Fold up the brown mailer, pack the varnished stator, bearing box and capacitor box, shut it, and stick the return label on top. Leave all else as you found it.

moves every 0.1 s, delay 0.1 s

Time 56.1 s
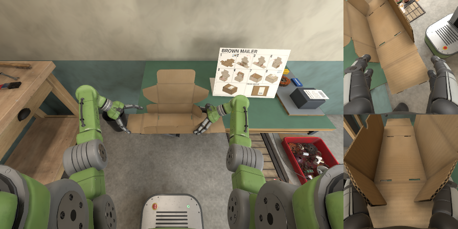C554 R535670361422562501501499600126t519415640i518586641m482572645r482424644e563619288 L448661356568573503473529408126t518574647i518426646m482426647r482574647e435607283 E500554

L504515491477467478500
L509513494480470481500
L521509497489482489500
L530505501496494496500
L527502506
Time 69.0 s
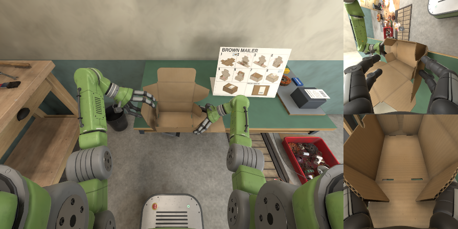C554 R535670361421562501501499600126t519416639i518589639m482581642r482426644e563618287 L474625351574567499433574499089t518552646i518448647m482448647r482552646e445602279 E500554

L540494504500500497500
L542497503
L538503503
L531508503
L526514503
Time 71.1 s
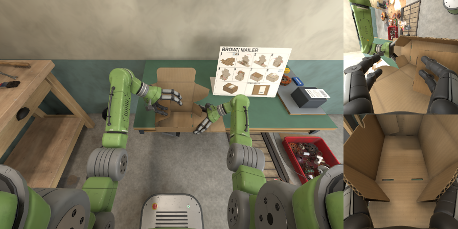C554 R535669361421562501500499600126t518413640i518599632m482581642r482426644e563617287 L502628355576565500435576500089t518552646i518448647m482448647r482552646e452609281 E500554

hold
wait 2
Rt501501500i500490507
Ri500487509
Rt501500500i500487509
Ri500488507
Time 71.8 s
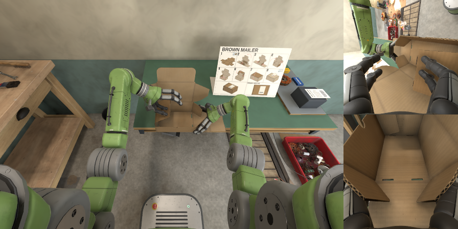C554 R535669361422562501500499600126t519414640i518590638m482581642r482426644e563617287 L502628355576565500435576500089t518552646i518448647m482448647r482552646e452609281 E500554

Ri500490506
hold
Rt500501500i500494504 Lr500502501
hold
hold
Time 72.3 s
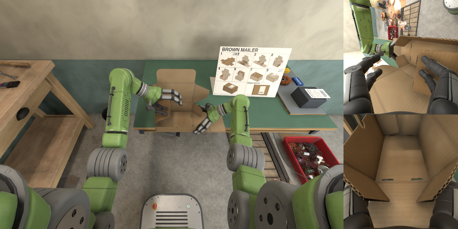C554 R535669361421562501501499600126t519414640i518587640m482581642r482426644e563617287 L502628355576565500435576500089t518552646i518448647m482448647r482552647e452609281 E500554

hold
Rt500502502i500501499
Rt499508505i500502498
Ri500503498 Lr500501499
Rt500505503
Rt500502501i500499501
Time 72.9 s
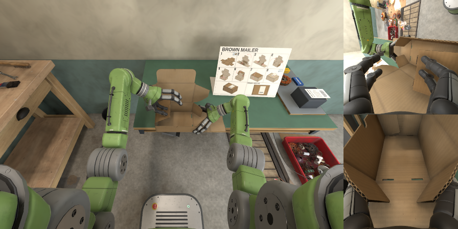C554 R535669361421562501500499600126t518419643i518590638m482581642r482426645e563617287 L502628355576565500435576500089t518552646i518448647m482448647r482552647e452609281 E500554

Rt501501500i500496503r500510503
Ri500495504 Lr500502500
hold
hold
Ri500502498
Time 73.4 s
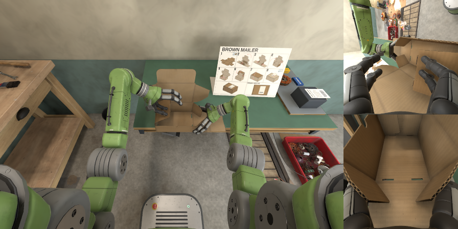C554 R535669361421562501500499600126t519419643i518589640m482581642r482426645e563617287 L502628355576565500435576500089t518552646i518448647m482448647r482552646e452609281 E500554

Ri500505496
L492497500t500495500i500505500m500505500r500495500
Ri500503497 L477491500
Ri500499500 L461487501i500505500m500505500r500495500
Ri500494503 L453490501t500498500i500505500m500505499r500495499
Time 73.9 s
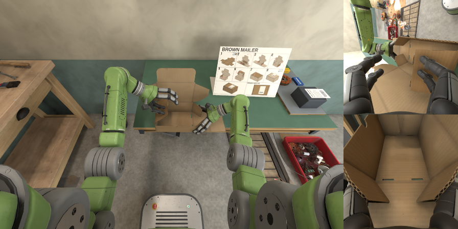C554 R534669361421562501500499600126t519419643i518593636m482581642r482426645e563617287 L493625355576564500436576500080t518547646i518452647m482453647r482547646e449607282 E500554

L449496502i500505499
L445503502t500498500m500503499
L443509503t500497500
L441514503t500498500m500501500r500499500
L441519503t500492500i500513499m500513499r500486499
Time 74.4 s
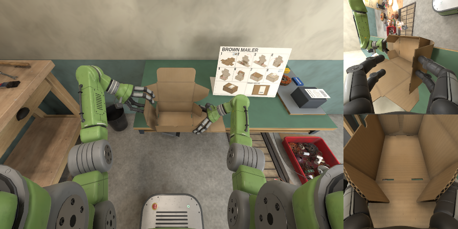C554 R535669361421562501500499600126t519419643i518589638m482581642r482426645e563617287 L466627357577564500436577500072t518544646i518457646m482457645r482543645e439601285 E500554

L444523504t500499499i500500499m500501500r500499500
L449526504t500500499m500498500
L455527503i500494500m500494500
L460527502r500503500
L465528502
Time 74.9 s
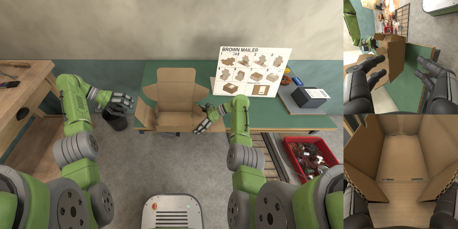C554 R535669361422562501500499600126t519419643i518589638m482581642r482426645e563617287 L441640359577564499436577500069t518543646i518458645m482458645r482542645e428601291 E500554

L474523501r500501500
L487513500
hold
hold
L501499499
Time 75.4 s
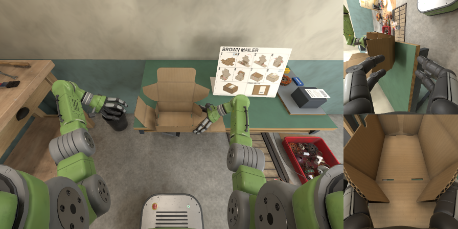C554 R535669361422562501500499600126t519419643i518589638m482581642r482426645e563617287 L434647359577564499436577500069t518543646i518458645m482457645r482542645e424603293 E500554

hold
Rt500498499i500498502
Rt500506503i500495504
hold
Ri500495504
Rt500503502i500495504
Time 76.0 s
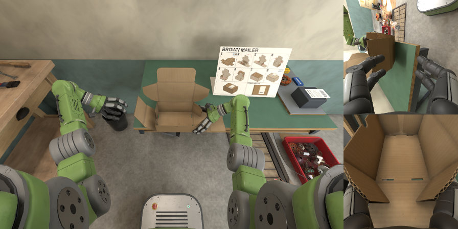C554 R535669361421562501500499600126t519421644i518589639m482581642r482426645e563617287 L434647359577564500436577500069t518543646i518458645m482457645r482542645e424603293 E500554

Ri500494504
Ri500493504
hold
hold
hold
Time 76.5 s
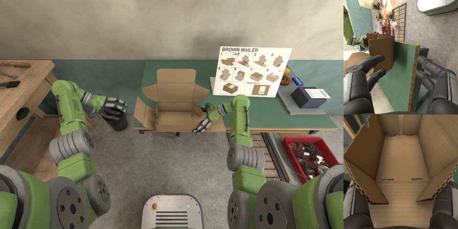C554 R535669361421562501501499600126t519421645i518588640m482581642r482426645e563617287 L434647359577564500436577500069t518543646i518458645m482457645r482542645e424603293 E500554

Re500493504 L502511500
L505521501
L509522502500500499500
L514515503
L524509503501499497500
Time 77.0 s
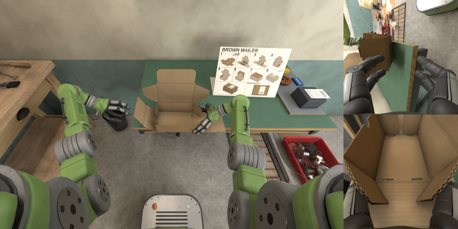C554 R535669361421562501501499600126t519421645i518588640m482581642r482426645e563616287 L436654360577564499436577500069t518543646i518458645m482457645r482543645e425609293 E500554

L533504503501499495500
L536494503500500495500
L535484503500500496500
L535480502500500496500
L535483500500500496500
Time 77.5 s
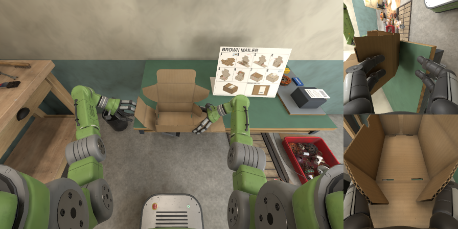C554 R535669361421562501501499600126t519421645i518588640m482581642r482426645e563616287 L453652362581558500442581500069t518543646i518458645m482457645r482543645e433612291 E500554

L535486500500500496500
L535490500500500496500
L535494500500500497500i500499500
L533497499500500497500
L529500499
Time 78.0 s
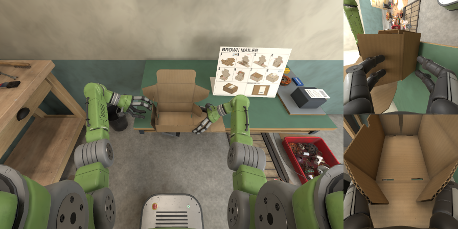C554 R535669361421562501501499600126t519421645i518588640m482581642r482426645e563616287 L469647363584554500446584500069t518543646i518458645m482457645r482543645e438613289 E500554

L525503499500500500500
L520506499500500504500
L516507499500500507500i500499500
L512508499501500510500
L511507499501500512500
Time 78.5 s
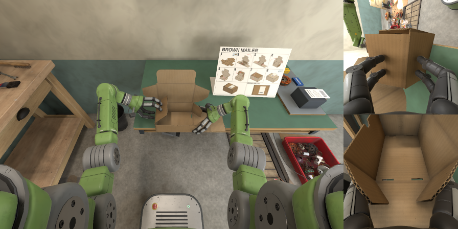C554 R535669361421562501501499600126t519421645i518588640m482581642r482426645e563616287 L481649363581559499441581500070t518543646i518457645m482458645r482543645e445616287 E500554

L508508499500500514500
L506509499500500516500
L505510499500500518500
L503510499500500519500m500500501
L500508500500500520500
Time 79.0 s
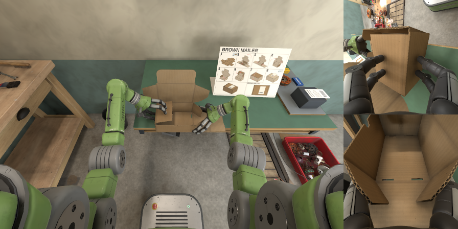C554 R535669361421562501501499600126t519421645i518588640m482581642r482426645e563616287 L484654363563578500422563500070t518543645i518457645m482457645r482543645e450616286 E500554

L499507500500500520500
L498505499500500517500i500501500
L498504499500500513500
L499502499500500507500m500501500
hold
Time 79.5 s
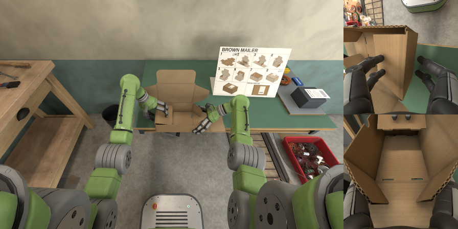C554 R535669361421562501501499600126t519421645i518588640m482581642r482426645e563616287 L483658363538592500408538500071t518543645i518456645m482456646r482543645e454614287 E500554

L499501499
Li500502501
Re501494504 L500501499500500501500t500498496i500501500r500498496
L503504499500500503500t500495493m500501500r500495493
L506508499500500504500
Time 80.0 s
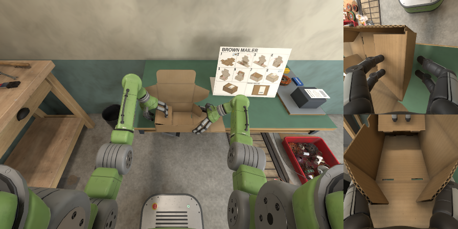C554 R535670361421562501500499600126t519421645i518588640m482581642r482426645e563615288 L483659363537593500407537500069t518541643i518457645m482456646r482541643e455615287 E500554

L506511499500500505500t500496494r500496493
L505509500500500506500t500497496r500496493
L504509499500500506500r500496493
L503508499500500506500t500499498r500495495
L502508499500500506500r500495498
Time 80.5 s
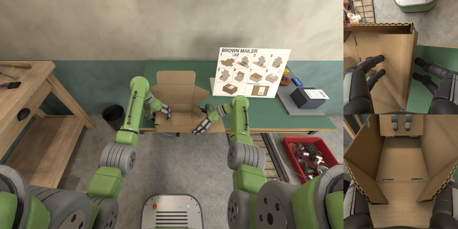C554 R535671361421562501500499600126t519421645i518588640m482581642r482426645e563616288 L485664363528596499404528500063t518535635i518457645m482456646r482533632e458616287 E500554

L501507500500500506500r500500501
L500507499500500506500t500499499r500501501
L499506499500500506500t500498498
L497506499500500506500
L496506499501500506500
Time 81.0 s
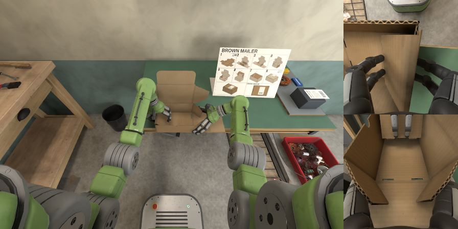C554 R535671361421562501501499600126t519421645i518588640m482581642r482426645e563616288 L485667363518598499402518500061t518533633i518457645m482456646r482533632e460617288 E500554

L496506499501500506500
L496505500500500505500
L495505500500500505500
L495505499500500505500t500498504i500510499m500510499r500493498
L495505499500500505500t500500505
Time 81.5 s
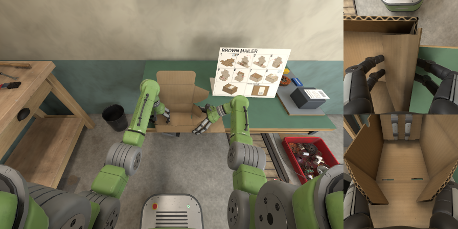C554 R534671361421562501500499600126t519421645i518588640m482581642r482426645e563616288 L483670363509600500400509500060t518533633i518457645m482456645r482533632e461618288 E500554

L494505499500500506500m500509499
L495504500500500505500t500500501i500505499m500505499r500498499
L496503499500500505500t500498499i500505498m500505498r500498499
L498502499t500497498i500505498m500505498r500497499
Lt500497498i500504498m500505498r500497499
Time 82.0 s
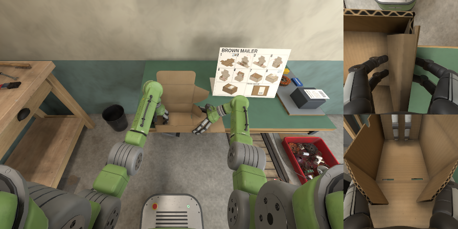C554 R534671361421562501500499600126t519421645i518588640m482581642r482426645e563616288 L481672363501600500400501500049t518531636i518467643m482465643r482526629e462618288 E500554

L499502499t500498498i500504497m500504498
L499502499t500499498m500504498r500498499
Lt500499498i500504497m500504497r500498499
Lt500498498i500505497m500506497r500497499
Lt500497497i500506496m500507496r500496499
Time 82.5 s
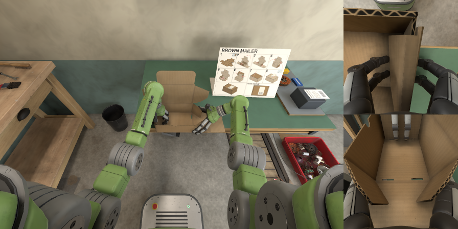C554 R534671361421562501500499600126t519421645i518588640m482581642r482426645e563616288 L481673362500600500400500500043t518529633i518470640m482469640r482522628e462618288 E500554

Lt500493495i500510489m500510489r500491498
Lt500493496i500510489m500510489r500491498
Lm500508492
Lt500492499i500511493m500511493r500488498
Lt500493499i500511494m500512494r500488497
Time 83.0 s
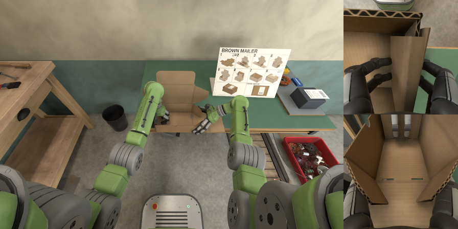C554 R534671361421562501500499600126t519422645i518587641m482581642r482426645e563616288 L481673362500600499400500500029t518520628i518476631m482475631r482517627e462618288 E500554

Li500512494m500512494r500487496
Lt500496498r500488494
Lr500488494
Lt500497499i500507497r500488494
L501499500t500497499i500507497m500508497r500487494
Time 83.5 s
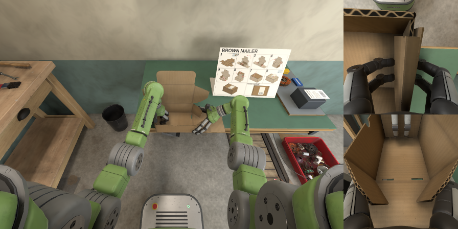C554 R535671361421562501501499600126t519422645i518587640m482581642r482426645e563616288 L480673362500600499400500499016t518514627i518482628m482481628r482513628e462618288 E500554

Li500508497m500508496r500487493
Lt500497498m500508496r500486492
Lt500497498i500507497m500508496
Lt500497498i500507496r500486491
Li500506497r500487492
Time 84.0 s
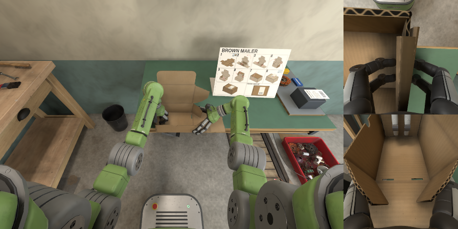C554 R535670361421562501501499600126t519422645i518588640m482581642r482426645e563616287 L480673362500600499400500499011t518512626i518485627m482485627r482511627e462618288 E500554

Lt500499500i500502499m500502499r500494497
Lt500501501i500498501m500498501r500501501
Lt500502501i500497501m500497501r500502501
Lt500503500i500497500m500497500r500502500
Lt500503500i500497500m500496500r500502500
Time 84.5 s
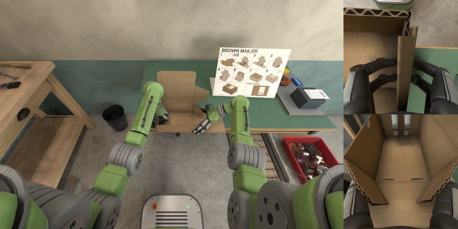C554 R535671361421562501501499600126t519422645i518588640m482581642r482426645e563616288 L480673362500600499400500499013t518513627i518485627m482484627r482512628e462618288 E500554

Lt500503500i500497500r500502500
Lt500502500i500499500m500499500
Lm500501500
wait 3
L499500499
L499501499
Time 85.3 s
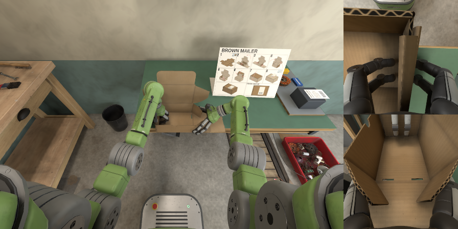C554 R535671361421562501501499600126t519422645i518587640m482581642r482426645e563616288 L481673363500600499400500500019t518517627i518482627m482482627r482515628e462618288 E500554

L500503499
Lt500501500r500502500
Lt500502501i500499501m500499501r500504501
L499500499
Lt500502502i500498502m500498502r500503501
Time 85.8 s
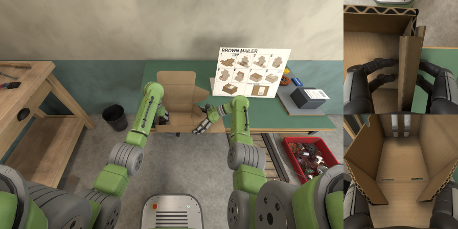C554 R535671361421562501501499600126t519422645i518587640m482581642r482426645e563616288 L481674362500600499400500500021t518518627i518482628m482482628r482518628e462618288 E500554

Lt500502502i500498502m500498502r500503501
Lt500502502i500498502m500498502r500502502
hold
L498499500t500501501i500499501m500499501r500501501
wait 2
L499499499
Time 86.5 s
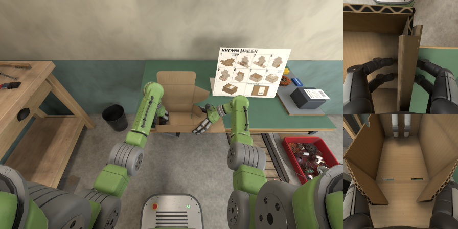C554 R535671361421562501501499600126t519422645i518587640m482581642r482426645e563616288 L480674363500600499400500500026t518521630i518479631m482479631r482521630e462618288 E500554

hold
Lt500495500i500504500m500504500r500496500
Lt500494500i500505500m500505500r500495500
Li500505500m500505500r500495500
Lt500497500i500505500m500505500r500495500
Li500505500m500505500r500495500
Lt500498500i500505500m500505500r500495500
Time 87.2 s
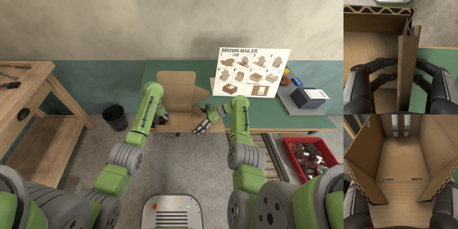C554 R535671361421562501501499600126t519422645i518587640m482581642r482426645e563616288 L480674363500600499400500500014t518515630i518485631m482485631r482515630e462618288 E500554

Lt500497500i500505500m500505500r500495500
Lt500496500i500500499m500500499r500501500
Lt500500499i500502498m500503498r500497498
Lt500495496i500511493m500512493r500488493
Lt500489492i500520487m500520487r500480487
Lt500487491i500521486m500522485r500478485
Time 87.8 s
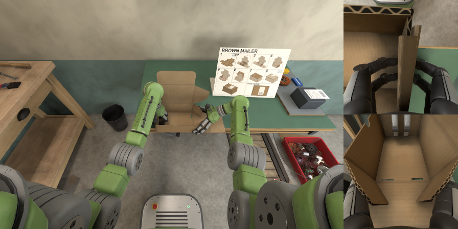C554 R535671361421562501501499600126t519422645i518587640m482581642r482426645e563616287 L480674362500600499400500500005t518512629i518491629m482491629r482511630e462618288 E500554

L500499499i500519488m500519487
Lt501488492
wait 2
Lt499490493i500517489m500517488r500480487
L500500499t499492495i500513493m500513492r500484491
L500502499501500501500t500494497i500510495m500511494r500487493
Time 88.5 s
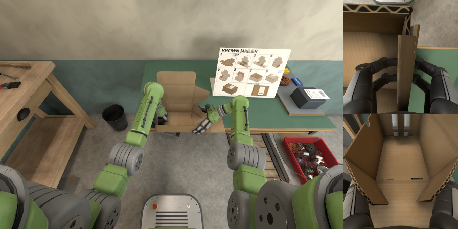C554 R535671361421562501501499600126t519422645i518587640m482581642r482426645e563616287 L480674362500600499400500500005t518512629i518491629m482491629r482511630e462618288 E500554

L500503499t500495497i500508496m500509495r500489494
L500505499500500501500t500496498i500506497m500507496r500490495
L500508499t500497498i500505498m500506497r500491496
L500511499500500501500m500505497r500492496
L500513499t500498499i500504499m500505498r500493497
